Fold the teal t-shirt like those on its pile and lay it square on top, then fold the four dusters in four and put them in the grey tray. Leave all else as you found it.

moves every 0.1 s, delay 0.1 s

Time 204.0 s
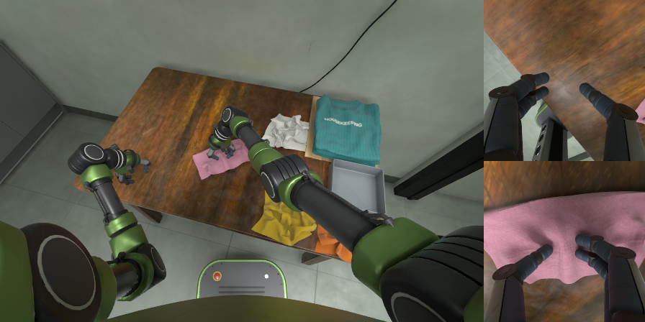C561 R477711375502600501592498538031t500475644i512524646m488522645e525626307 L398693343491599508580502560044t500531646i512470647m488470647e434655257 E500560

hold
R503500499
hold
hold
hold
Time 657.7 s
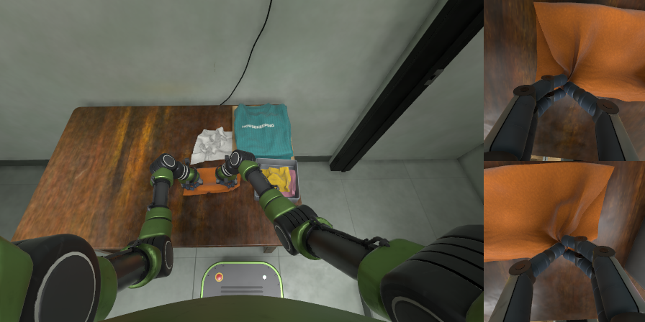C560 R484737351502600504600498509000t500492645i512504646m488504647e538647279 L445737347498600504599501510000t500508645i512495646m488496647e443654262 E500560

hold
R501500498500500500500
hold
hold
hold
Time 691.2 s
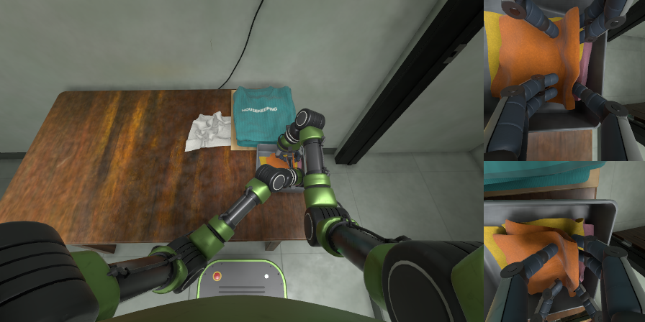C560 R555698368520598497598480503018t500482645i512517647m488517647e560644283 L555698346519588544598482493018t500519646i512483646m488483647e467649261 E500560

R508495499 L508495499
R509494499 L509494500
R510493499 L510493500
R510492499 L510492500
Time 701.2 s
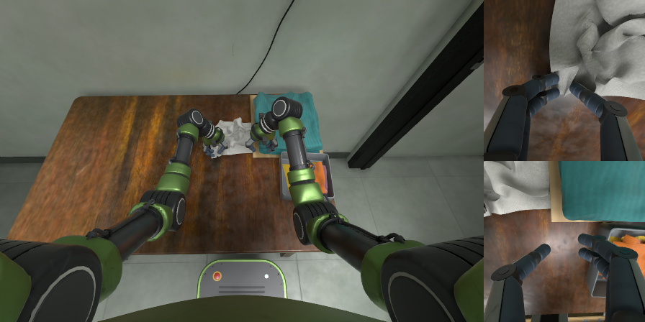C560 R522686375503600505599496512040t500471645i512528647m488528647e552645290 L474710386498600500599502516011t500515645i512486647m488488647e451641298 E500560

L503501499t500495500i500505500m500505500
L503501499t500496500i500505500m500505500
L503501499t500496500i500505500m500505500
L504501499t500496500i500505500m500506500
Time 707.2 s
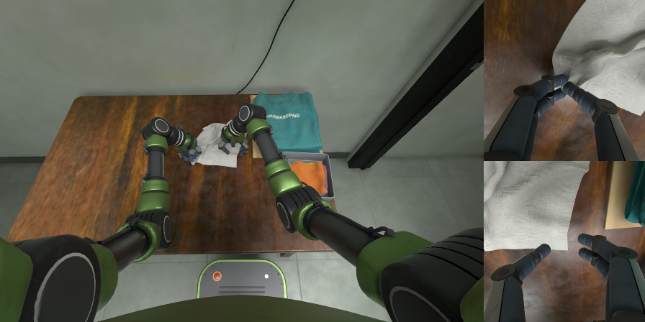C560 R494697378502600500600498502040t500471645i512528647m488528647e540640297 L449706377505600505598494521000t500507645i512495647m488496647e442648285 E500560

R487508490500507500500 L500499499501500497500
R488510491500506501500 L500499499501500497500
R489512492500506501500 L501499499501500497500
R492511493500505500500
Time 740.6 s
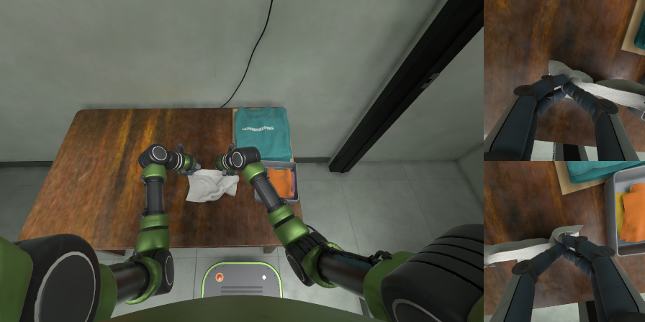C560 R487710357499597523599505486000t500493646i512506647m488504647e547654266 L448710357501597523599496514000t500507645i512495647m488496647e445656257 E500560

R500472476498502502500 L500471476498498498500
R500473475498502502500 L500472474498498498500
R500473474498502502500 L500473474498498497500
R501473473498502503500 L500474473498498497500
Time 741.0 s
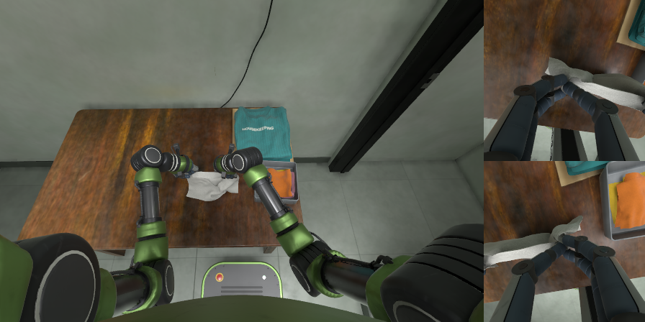C560 R487701350497598522598507484000t500493646i512506647m488504647e549656261 L448701349503598521598494517000t500507645i512495647m488496647e446657251 E500560

R501474472498502503500 L500474473
R501475471 L500475471498498498500
R501476471499502502500 L501476471498498498500
R501478470498502502500 L501478470
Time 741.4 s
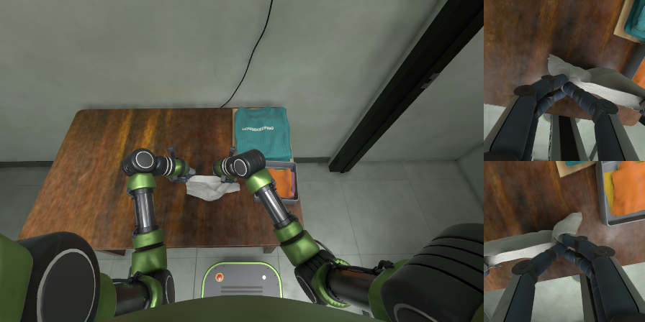C560 R487693341495598520598509481000t500493646i512506647m488504647e552657255 L448693341505598520598491519000t500507645i512495647m488496647e447657245 E500560

R500479470 L501479470498498499500
R500480469498502501500 L500480469
R501481468 L500481468498498499500
R501482467498502501500 L500482467
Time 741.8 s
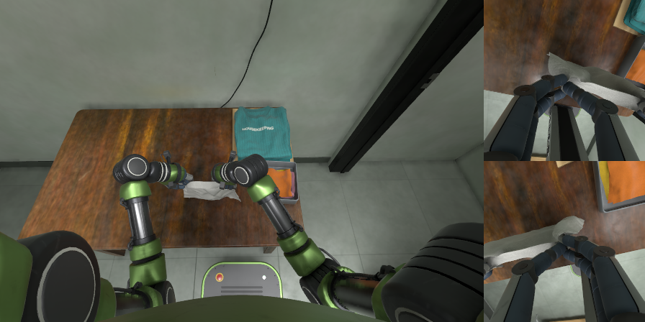C560 R487686331493598518597510479000t500493646i512506647m488504647e556657249 L448686331506598518597490521000t500507645i512495647m488496647e450657237 E500560

R501484468 L501484468
R500486470 L501486470499499499500
R500488474499501500500 L501489475499499500500
R500491479 L500491479
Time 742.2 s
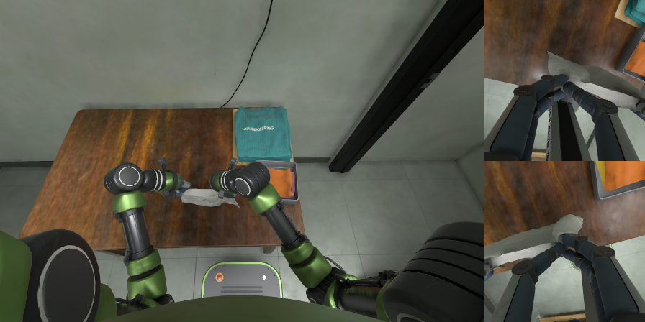C560 R487681321493598517597511478000t500493646i512506647m488504647e559657244 L448681321507598517597489522000t500507645i512495647m488496647e452656230 E500560

R500493485 L500494485499499500500
L500496491
hold
hold
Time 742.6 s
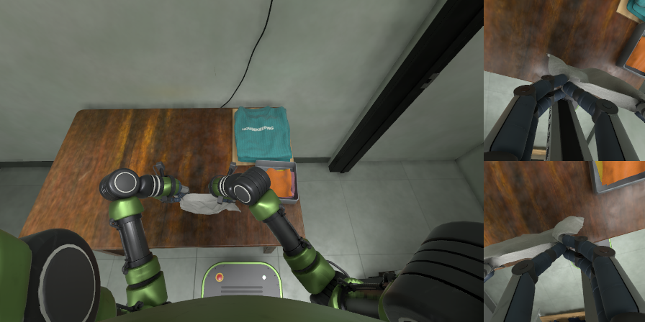C560 R487680318493598517597510477000t500493646i512506647m488504647e560657243 L448680318507598516597490523000t500507645i512495647m488496647e453655228 E500560

hold
hold
hold
B499500500
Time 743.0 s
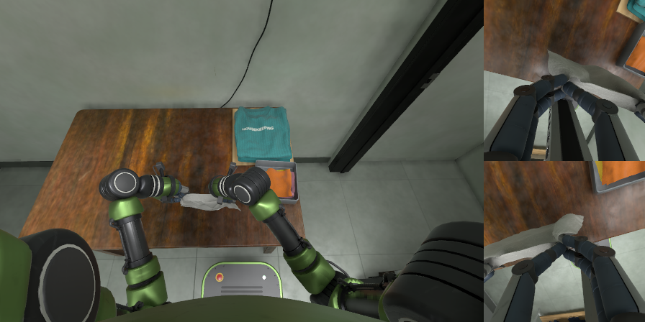C560 R487680318493598516597510477000t500493646i512506647m488504647e560657243 L448680318507598516597490523000t500507645i512495647m488496647e453655227 E500560

B492500500
B478500500
B462500501
B449500501
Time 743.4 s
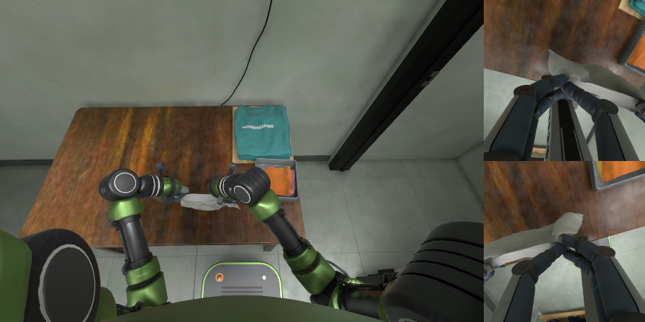C561 R484678312493599516597510477000t500493646i512506647m488504647e558655235 L445678312507599516597490524000t500507645i512495647m488496647e451653219 E500560

B441501501
B439501501
B443500501
B452500501
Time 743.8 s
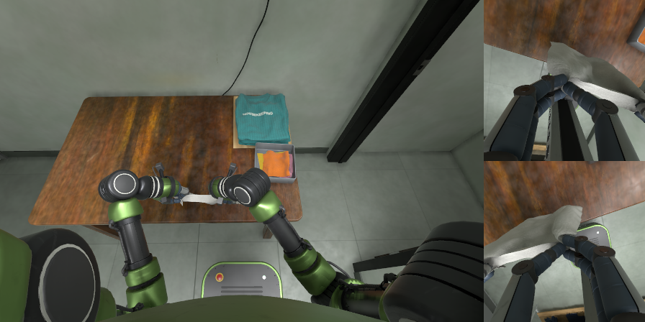C560 R486677311493598517597511477000t500493646i512506647m488504647e559656238 L447677311507598517597489523000t500507645i512495647m488496647e453654222 E500560

R501502506 B464500501
B480500500
hold
hold
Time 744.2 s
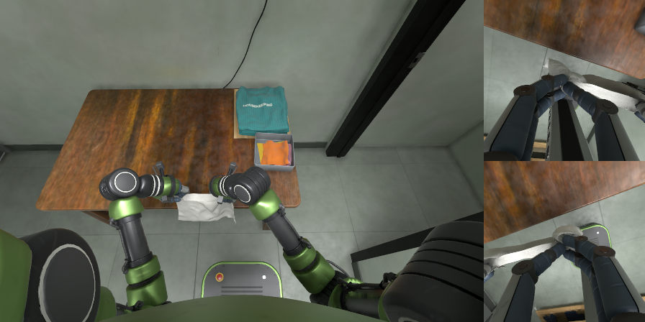C560 R483678321493598517597511478000t500493646i512506647m488504647e556656247 L444678321507598517597489524000t500507645i512495647m488496647e450654232 E500560

hold
hold
hold
hold
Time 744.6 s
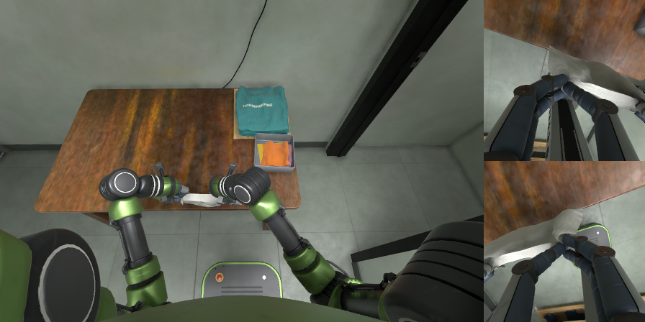C561 R485678316493598516597510477000t500493646i512506647m488504647e558655240 L446678316507598516597490523000t500507645i512495647m488496647e451653225 E500560

hold
hold
hold
hold
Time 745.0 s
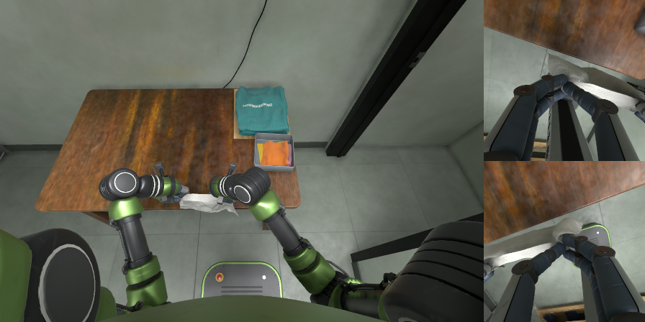C560 R483678320493598517597510478000t500493646i512506647m488504647e556656246 L444678320507598516597490524000t500507645i512495647m488496647e450654230 E500560

hold
hold
hold
hold
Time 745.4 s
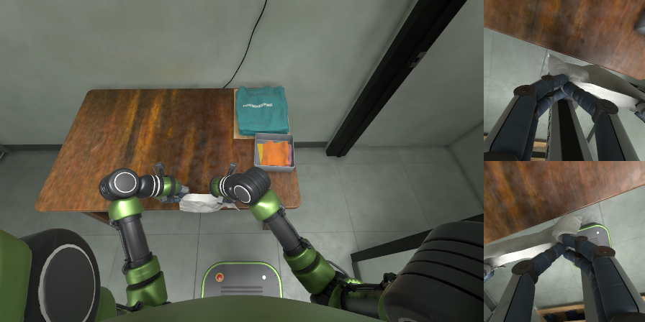C561 R485678317493598516597510477000t500493646i512506647m488504647e558655242 L446678317507598516597490523000t500507645i512495647m488496647e451653227 E500560

hold
hold
hold
hold
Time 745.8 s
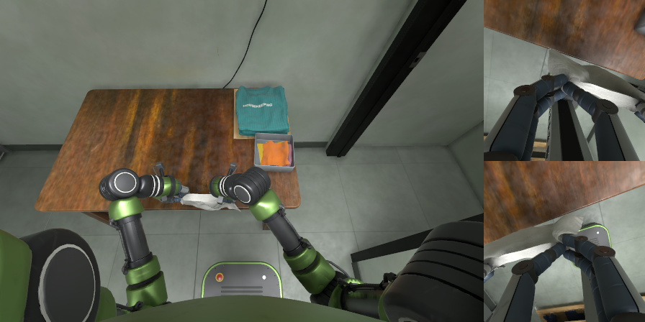C561 R485678317493598516597510477000t500493646i512506647m488504647e558655242 L446678317507598516597490523000t500507645i512495647m488496647e451654227 E500560

hold
hold
hold
hold
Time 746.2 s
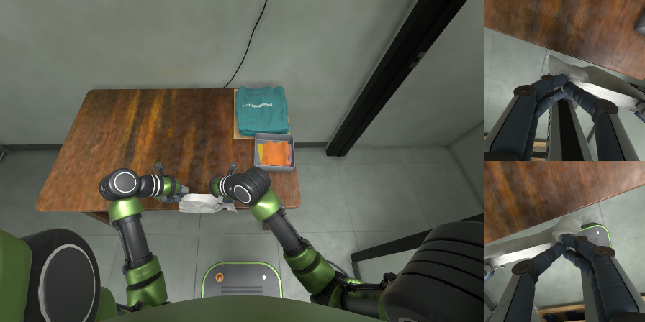C561 R485678317493598517597510477000t500493646i512506647m488504647e558655242 L446678317507598516597490523000t500507645i512495647m488496647e451654227 E500560

hold
hold
hold
hold
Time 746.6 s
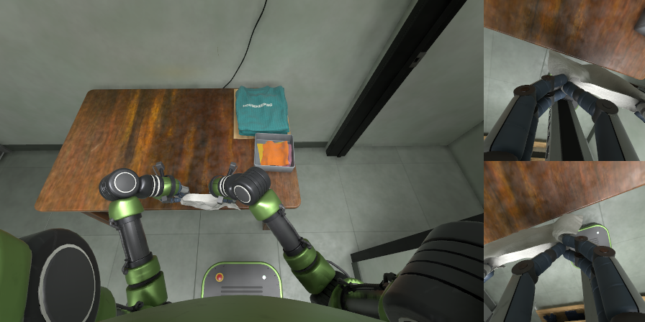C561 R485678317493598517597510477000t500493646i512506647m488504647e558655242 L446678317507598516597490523000t500507645i512495647m488496647e451653227 E500560

hold
hold
hold
hold
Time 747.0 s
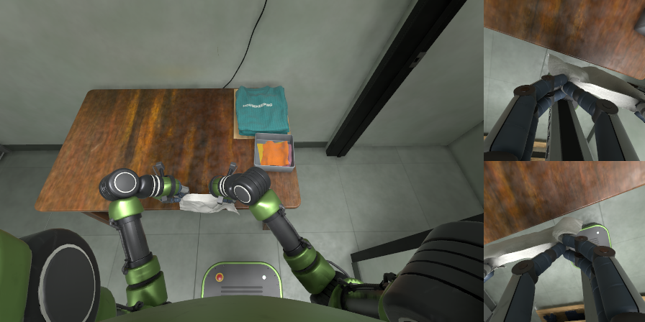C561 R485678317493598517597510477000t500493646i512506647m488504647e558655242 L446678317507598516597490523000t500507645i512495647m488496647e451654227 E500560

hold
hold
hold
hold
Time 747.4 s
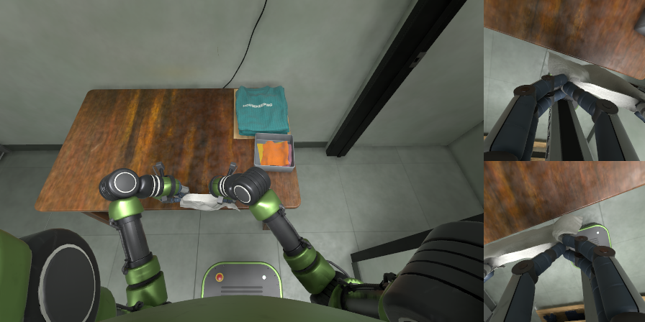C561 R485678317493598517597510477000t500493646i512506647m488504647e558655242 L446678317507598516597490523000t500507645i512495647m488496647e451653227 E500560

hold
hold
hold
hold
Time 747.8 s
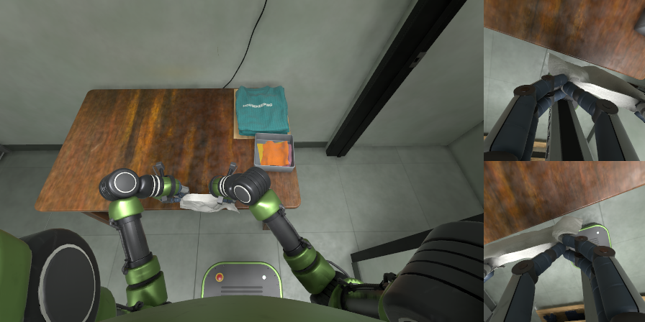C561 R485678317493598517597510477000t500493646i512506647m488504647e558655242 L446678317507598516597490523000t500507645i512495647m488496647e451654227 E500560

hold
hold
hold
hold
